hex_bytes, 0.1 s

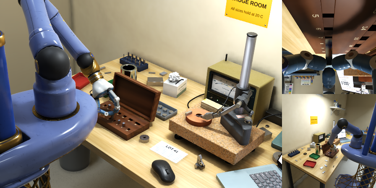R -75 875 1416, 52 69 -50, 85 -36 38, 8, tips 0 -13 133, 11 7 133, -8 4 131. Base. Camera 942, 2 48 87, 100 -3 0

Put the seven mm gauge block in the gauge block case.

8027F67FA7D77DA813F89800800800800800800800800800800800800
